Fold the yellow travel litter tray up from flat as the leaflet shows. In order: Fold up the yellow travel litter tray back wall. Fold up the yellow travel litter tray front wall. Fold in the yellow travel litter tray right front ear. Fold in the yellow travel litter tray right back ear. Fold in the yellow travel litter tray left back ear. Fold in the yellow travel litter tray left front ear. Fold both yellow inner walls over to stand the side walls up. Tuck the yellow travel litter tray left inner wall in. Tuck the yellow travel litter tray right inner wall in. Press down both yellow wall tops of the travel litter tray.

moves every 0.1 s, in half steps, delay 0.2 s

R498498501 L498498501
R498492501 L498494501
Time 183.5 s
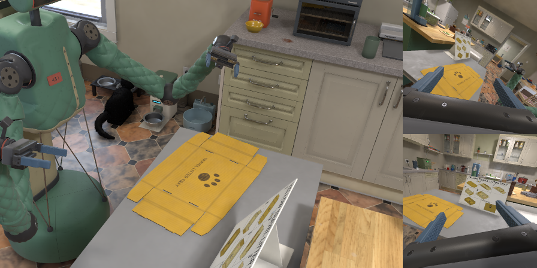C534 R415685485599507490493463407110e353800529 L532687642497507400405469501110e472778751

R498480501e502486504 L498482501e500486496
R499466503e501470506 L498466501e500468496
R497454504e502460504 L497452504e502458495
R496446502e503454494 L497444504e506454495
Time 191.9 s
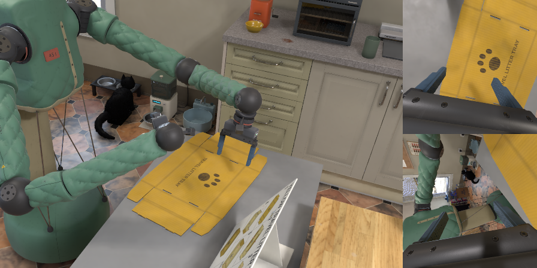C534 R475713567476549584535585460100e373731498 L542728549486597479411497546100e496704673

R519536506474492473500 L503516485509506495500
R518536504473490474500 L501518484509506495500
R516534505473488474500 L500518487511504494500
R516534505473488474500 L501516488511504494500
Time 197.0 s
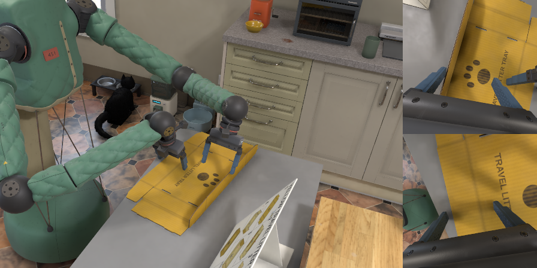C534 R489749568516595527586500449099e373729497 L527735548479591464411498546101e493718679

L467526519
L481520512
hold
hold
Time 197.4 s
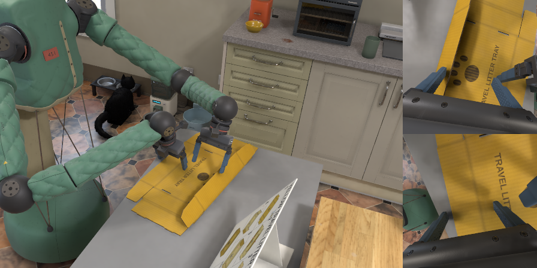C534 R489749568516595527586500449099e373729497 L520739552478591464411497546101e491725685

hold
hold
hold
hold
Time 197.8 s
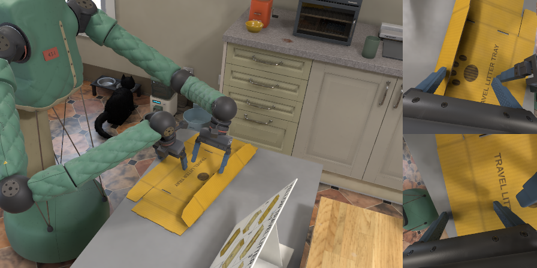C534 R489749568516595527586500449099e373729497 L520739552478591464411497546100e491725686

L519486492502506504500
L544472481501510502500
L566480470505508497500
R499520503 L574502465509502491500
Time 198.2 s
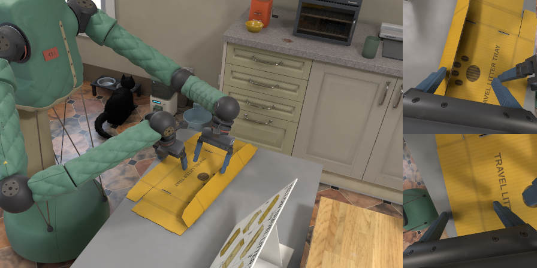C534 R489749568515595527586500449099e373729497 L523737551477591465413497549100e491724684

R499506503 L577524466509500486500
R499490503e517504511 L567542476506500486500e489472440
R501486506497504506500 L547542487503500485500e487492457
R501486511488506502500 L529536494500500487500
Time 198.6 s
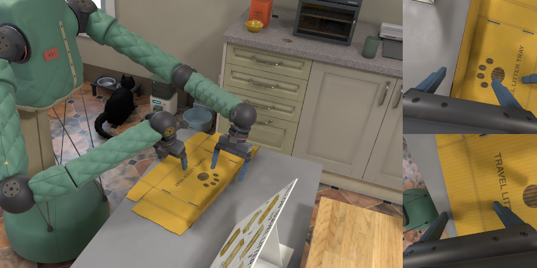C534 R489749568514595527586502449100e373729497 L539741543482594470414500551100e493712672

R499484512481508499500 L509530500
R498488510479508499500 L502528504
R499500507477504508500 L499524503
R503512501474502516500
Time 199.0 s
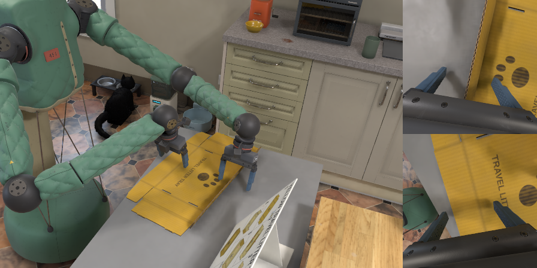C534 R489746569514597517583497444100e377728498 L544748541488595471414505551100e491712669

R504520500477502517500e546482514
R503520501483500511500e533478507
R506510495490500507500e522476500
R513504491e514478497
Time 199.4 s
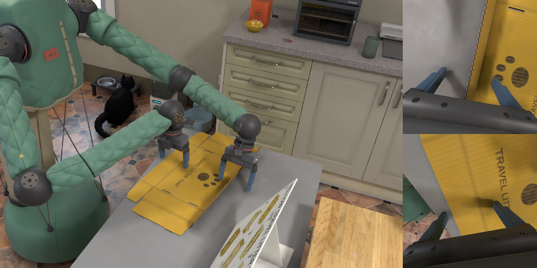C534 R490750569505600500582496444100e386723500 L544748541486595472414503551100e491711667

R517502489e509488500
R513502491500500496500e502498499
R507500496512500489500
R507498496524500481500
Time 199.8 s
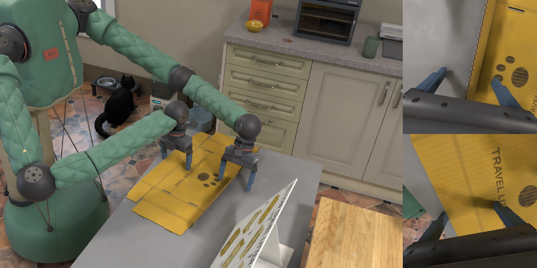C534 R492750568502600498583497444101e389718499 L544748541486595472414503551099e491711667

R507496496528496476500
R507494501529492478500
R508488503522486482500
R510478506516482487500
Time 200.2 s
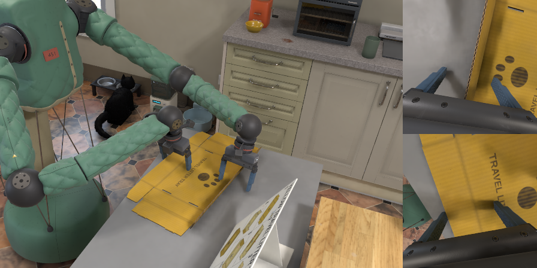C534 R492749568514598516584497445101e381722497 L545748541486595472414502551099e491711666

R516458501516488487500
R523444492519494485500
R534442482515498490500
R545450474
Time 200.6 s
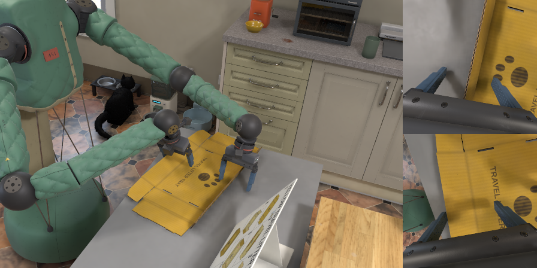C534 R494744569520593531588497453102e376724495 L545748541486595472414502551099e491711667

R556464469
R563484465498502496500
R559504467
R550514471
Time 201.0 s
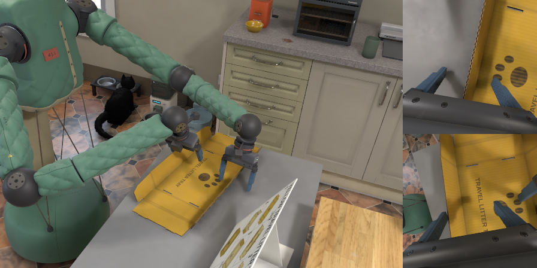C534 R503735563521591536589498454101e380720495 L545748541486595472414503551099e491711667

R540518477
R527522483
R514516493
hold
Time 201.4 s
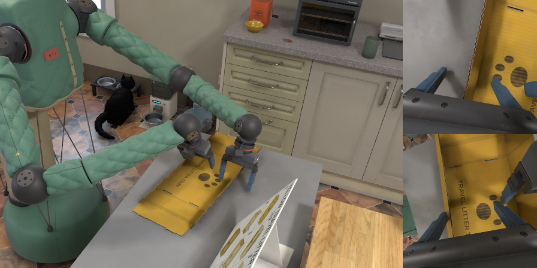C534 R513738557521591536588498453100e386719498 L545749541486595472414502551099e491711667

hold
R481486510498506496500
R458470520498510496460
R443462525499508498460
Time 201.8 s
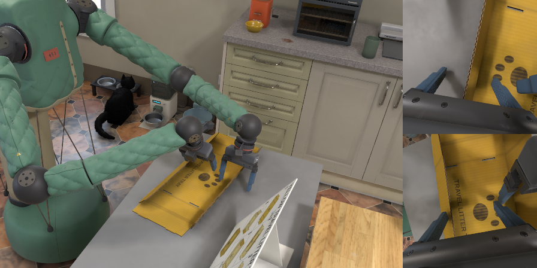C534 R514739557522591536588497453100e386719498 L545748541486595472414503551099e491711667

R434462525499504498460
R431470516500510500460
R428478501504520503460
R423484486505528504460e436508477
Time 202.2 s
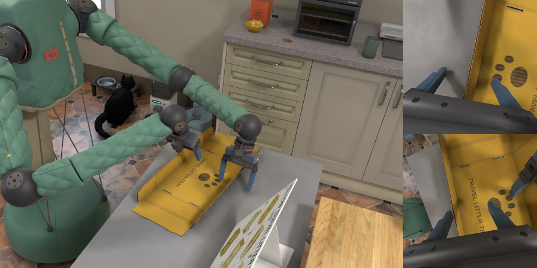C534 R501732562525591533585496447066e379719494 L545748541486595472414503551099e491711667

R417488476503532505460
R420494460502532504467
R424500445501534502500
R426502437500536500500
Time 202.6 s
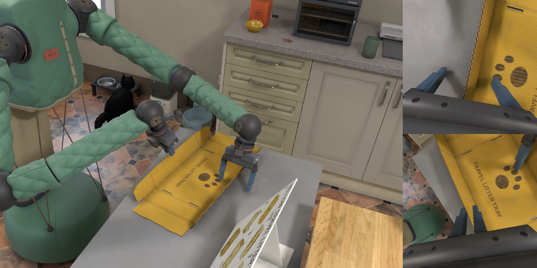C534 R485729557530591530572499430004e364718488 L545748541486595472414503551099e491711667

R426504437500536500500
R429506438500536500500
R433514440500534500500
R440536441500534500500
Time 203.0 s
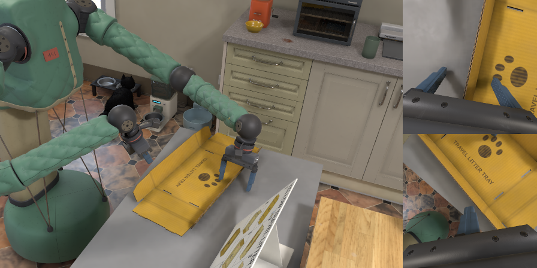C534 R468731543537591521550500414000e341714481 L545748541486595472414503551099e491711667

R456556446500530500500
R500552448500522500500
R543532448498512501500 L496522502497498495500
R573504455 L497522504
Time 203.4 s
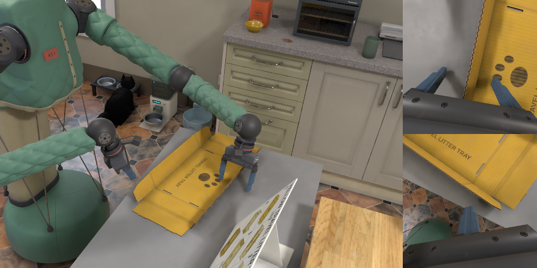C534 R457740530541591512528500404000e321710478 L545748541486595472414503551099e491711667

R586478471
R588468499500500500500
R583472524
R566480540
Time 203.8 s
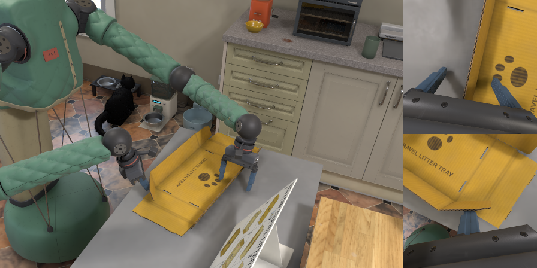C534 R471741522541591510525500403000e331714479 L545748541486595472414503551099e491711667

R546486539499502498500
R526482502499510498500
R513476457500518500500
R517472425500524500500
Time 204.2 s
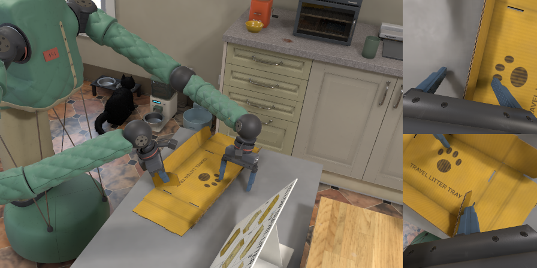C534 R487736529541591510524500403000e348718483 L545748541486595472414503551099e491711667

R531472418499526498500
R556478421499522498500
R576490433498516501500
R585494438498512501500
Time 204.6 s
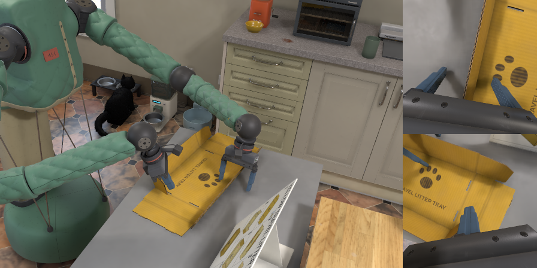C534 R491732514542591504508500400000e351715483 L545748541487595472414503551099e491711667

R586492437499512498500
R586492437499512498500
R583498438497512499500
R569516450497518499500
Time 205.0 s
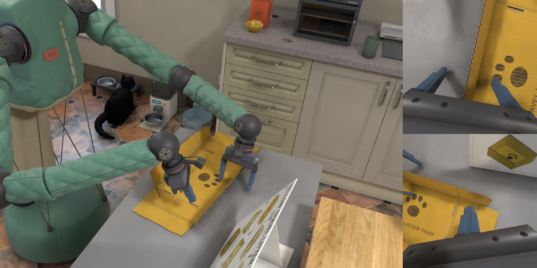C534 R511730497542591499496500400000e365714486 L545748541486595472414503551099e491711667

R551538464499524498500
R511556490499526498500
R472560515497524499500
R443528541498516501500
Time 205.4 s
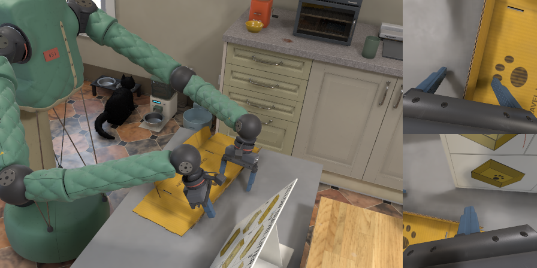C534 R524734488541591494484500401000e378713491 L545748541486595472414503551099e491711667

R432486560
R446484582500500500500
R474476593
R501480588
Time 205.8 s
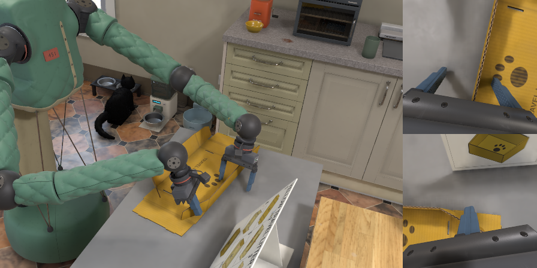C534 R512740497540591488472499404000e369717489 L545748541487595472414503551099e491711667

R511488573
R493496560502502504500
R469500552503504505500
R454508554504506507500
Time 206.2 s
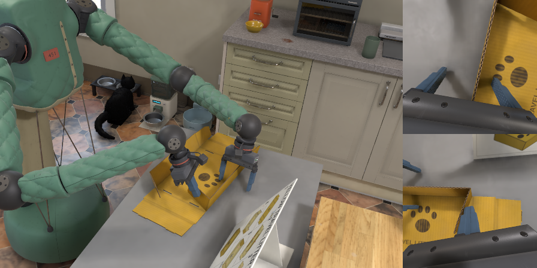C534 R512737512541591488472499404000e371719491 L545748541487595472414503551099e491711667

R450516560502508508500 L496516500
R471538552502508508500 L496498502
R496556536504508507500 L496472502
R503558519503504505500 L496432502
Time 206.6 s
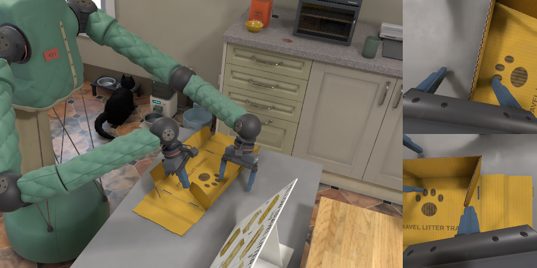C534 R503739524536593487468499405000e369722491 L545748541487595472414503551099e491711667

R500542509 L498402505496498497460
R496522505 L508422516495490503460
R497522504 L520454526496482509460
L525482525495480512460
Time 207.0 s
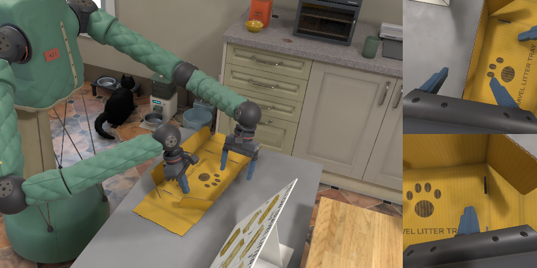C534 R503749529533594488465500406000e370726493 L545734542489595470413506549081e493707669

L522484520496482509460e496506497
L509490513498490505460
L500494504499498503474
hold
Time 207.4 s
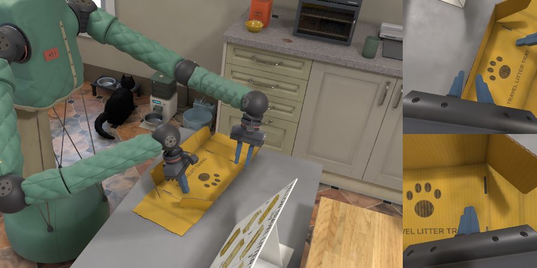C534 R503749529533594487465500406000e370726494 L549729546487593465407500537015e495706673

hold
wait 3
L512498514499490498500
L524498528497478499500
L533498541496470502500
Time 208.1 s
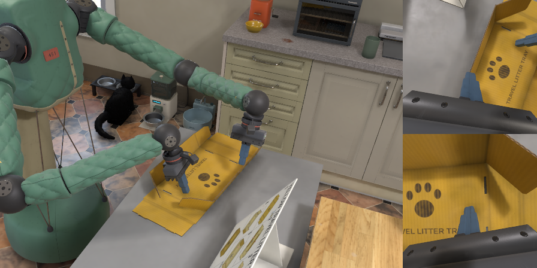C534 R503749529533594488465500406000e370726494 L549729547486593465407500537000e495706673

L538498546496466502500
L539498545497464499500
L540496547497464499500
L540496547497464499500
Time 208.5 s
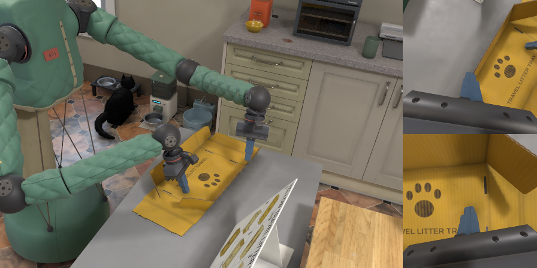C534 R503749529533594487465500406000e370726494 L556729554494592461401500517000e497709681

L540498547498466501500
L540498547498466501500e500512521
L540502547496464500500
L537528541497464499500
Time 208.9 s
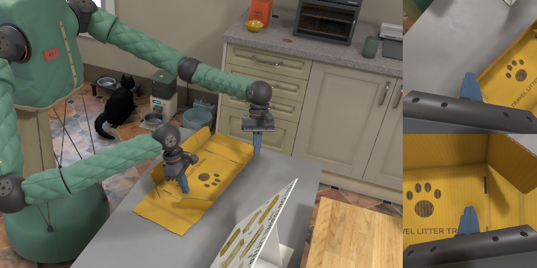C534 R503749529533594487465500406000e370726494 L565729564505591460401501490000e498711690

L537552540499464498500
L509562538500470500500
L480554544500478500500
L447518541
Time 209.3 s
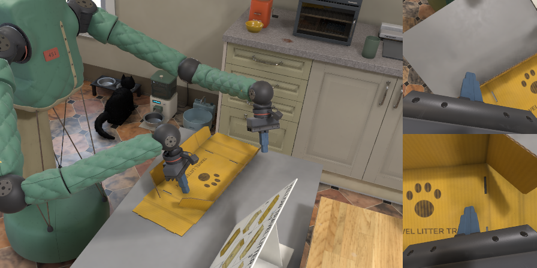C534 R503749529533594487465500406000e370726494 L574735573516591461407500463000e498716697

L422486532500498500500e488532542
L411480506e487528518
L410474479
L429480460
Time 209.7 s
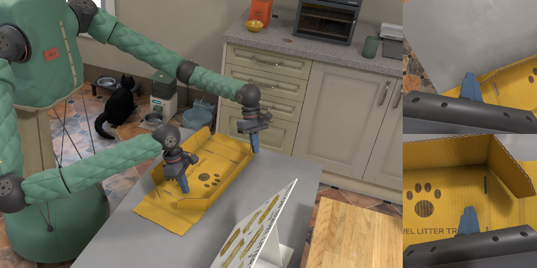C534 R503749529533594487465500406000e370726494 L566741580520590462411500454000e495724709

L450486461
L470484498501494502500
L486478541500488500500
L488472572498484501500
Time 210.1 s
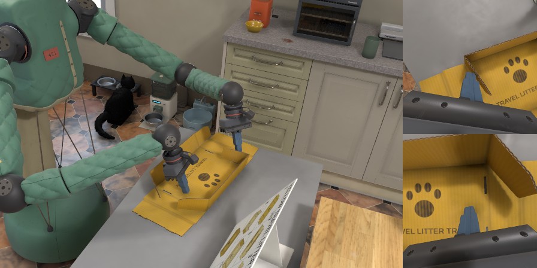C534 R503749529533594488465500406000e370726494 L549737574520591463411501454000e494727707

L477472585498482501500
L450482578500486500500e489522560
L430492568501490502500e481530555
L417496562501492502500
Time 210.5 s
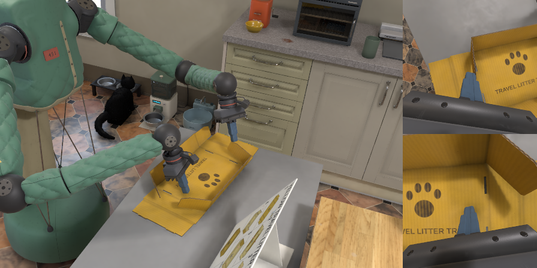C534 R503749529533594487465500406000e370726494 L544732587524590465417500444000e493728718

L417494562500492500500
L417496562500492500500
L419496561501494502500
L417498562501494502500
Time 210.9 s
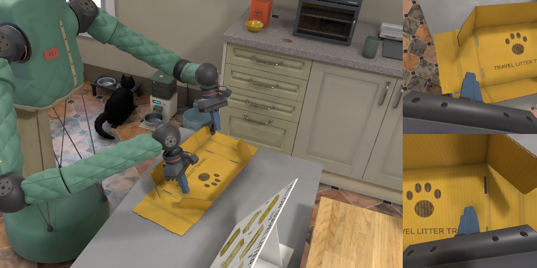C534 R503749529533594487465500406000e370726494 L530730600526590466421500439000e489733732

L423506556501490502500
L448538539501484502500e472534528
L480570517501478502500e468544512
L525564487500482500500e482530487
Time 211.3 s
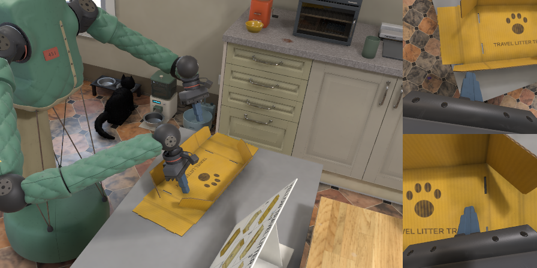C534 R503749529533594487465500406000e370726494 L511730614529590468426500433000e485737744

L557540463500490500500e502510461
L571504447e520490440
L565476439500498500500e527480427
R499522503501500502500 L544466425e527480414
